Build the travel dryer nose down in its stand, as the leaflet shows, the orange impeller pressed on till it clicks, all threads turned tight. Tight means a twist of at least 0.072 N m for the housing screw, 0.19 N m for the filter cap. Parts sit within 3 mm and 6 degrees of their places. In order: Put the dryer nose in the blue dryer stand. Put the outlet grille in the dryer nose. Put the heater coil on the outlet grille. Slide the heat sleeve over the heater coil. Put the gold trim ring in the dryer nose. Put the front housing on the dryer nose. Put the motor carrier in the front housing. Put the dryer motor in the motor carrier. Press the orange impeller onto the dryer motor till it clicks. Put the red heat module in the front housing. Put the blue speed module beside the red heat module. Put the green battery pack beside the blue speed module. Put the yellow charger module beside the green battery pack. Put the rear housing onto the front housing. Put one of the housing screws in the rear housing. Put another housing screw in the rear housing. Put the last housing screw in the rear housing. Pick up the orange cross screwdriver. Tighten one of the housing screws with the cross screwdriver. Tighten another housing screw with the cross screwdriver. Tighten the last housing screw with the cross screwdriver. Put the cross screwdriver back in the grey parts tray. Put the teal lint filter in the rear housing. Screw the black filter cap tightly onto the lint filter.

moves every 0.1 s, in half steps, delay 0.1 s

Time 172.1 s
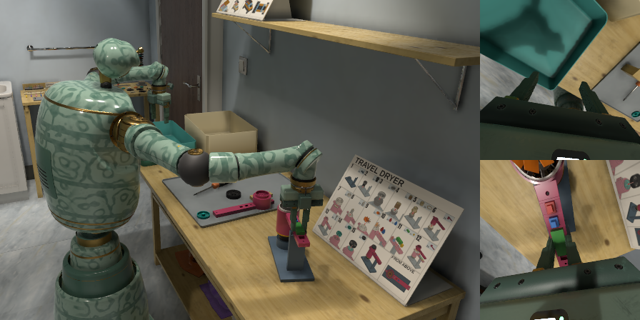C522 R548663518500600500599500512021e478611502 L416650724500600501574501433080e345606736

hold
R501500498500500500510
hold
hold
R498500499
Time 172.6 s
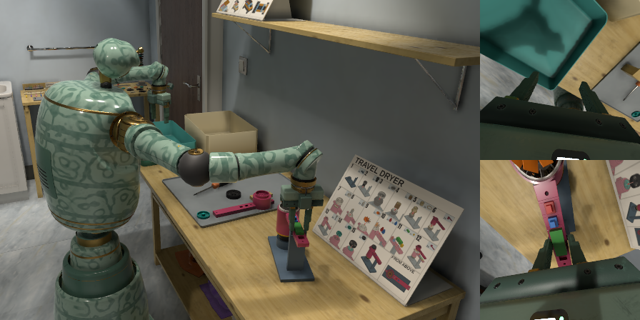C522 R549663518500600500599500512031e478611503 L416650724500600501574501433080e345606736

R498492499
R498478499
R499462506500502500500
R497454521500504500500
R492456546500508500497
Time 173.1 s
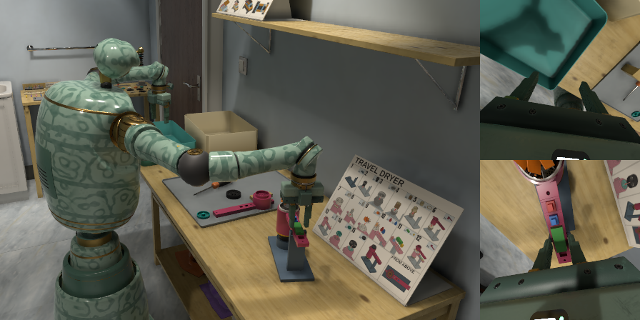C522 R548658518500600500599500511031e478610503 L416650724500600501574501433080e345606736

R488462578500514500500
R484470601500520500500
R483480612500522500500
R482488614502522501500
